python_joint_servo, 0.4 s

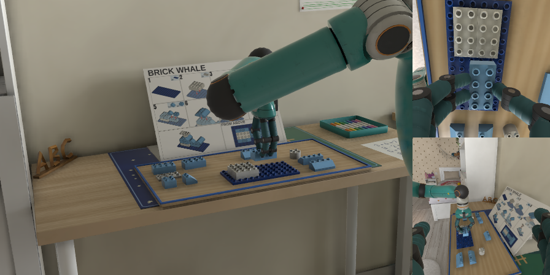R joints 27 58 6 134 107 -46 61, 396 -116 1122, 33 94 -12, 94 -32 6, 126, tips 0 -75 146, 12 74 147, -12 74 147. L joints 47 59 -33 111 -114 98 43, 433 279 815, 1 0 -100, 100 -9 1, 25, tips 0 22 145, 12 -20 146, -12 -20 146. Torso joints 455. Base. Camera -735 942 1228, 89 -38 -27, -41 -91 -5
right.servo_j([0.471, 1.009, 0.108, 2.337, 1.875, -0.807, 1.070])
right.gripper.move(0.126)
right.move_thumb(0.000, -0.075, 0.146)
right.move_index(0.012, 0.074, 0.147)
right.move_middle(-0.012, 0.074, 0.147)
left.servo_j([0.812, 1.036, -0.570, 1.931, -1.986, 1.711, 0.748])
left.gripper.move(0.025)
left.move_thumb(0.000, 0.022, 0.145)
left.move_index(0.012, -0.020, 0.146)
left.move_middle(-0.012, -0.020, 0.146)
torso.move(0.455)
base.move(0.000, 0.000, 0.000)

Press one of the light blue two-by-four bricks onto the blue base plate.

right.servo_j([0.472, 1.010, 0.109, 2.338, 1.874, -0.806, 1.072])
left.servo_j([0.773, 1.024, -0.594, 1.938, -2.017, 1.674, 0.748])
left.gripper.move(0.010)
left.move_thumb(0.000, -0.002, 0.134)
left.move_index(0.012, -0.002, 0.139)
left.move_middle(-0.012, -0.001, 0.139)
